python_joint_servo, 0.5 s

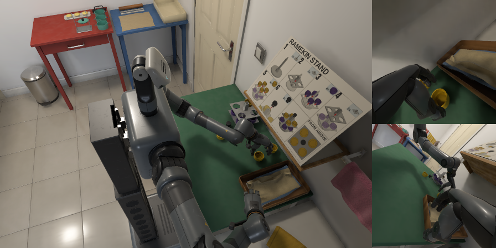R joints -25 106 -29 122 11 24 34, 377 -293 96, 21 18 -96, 39 89 25, 58, tips 17 10 124, 27 84 125, 6 84 124, -16 84 121. L joints 30 16 -51 92 7 -66 53, 581 -45 60, 2 -11 -99, -98 21 -4, 65, tips 16 -6 124, 27 -88 125, 6 -88 125, -16 -87 121. Torso joints 721. Base. Camera 5 -607 1148, 18 62 -77, 95 -30 -1
right.servo_j([-0.428, 1.858, -0.503, 2.136, 0.188, 0.420, 0.597])
right.gripper.move(0.058)
right.move_thumb(0.017, 0.010, 0.124)
right.move_index(0.027, 0.084, 0.125)
right.move_middle(0.006, 0.084, 0.124)
right.move_ring(-0.016, 0.084, 0.121)
left.servo_j([0.522, 0.275, -0.891, 1.601, 0.118, -1.153, 0.917])
left.gripper.move(0.065)
left.move_thumb(0.016, -0.006, 0.124)
left.move_index(0.027, -0.088, 0.125)
left.move_middle(0.006, -0.088, 0.125)
left.move_ring(-0.016, -0.087, 0.121)
torso.move(0.721)
base.move(0.000, 0.000, 0.000)

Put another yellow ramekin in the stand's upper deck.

right.servo_j([-0.427, 1.858, -0.504, 2.135, 0.187, 0.420, 0.598])
left.servo_j([0.509, 0.271, -0.900, 1.565, 0.102, -1.112, 0.923])
left.move_index(0.027, -0.087, 0.125)
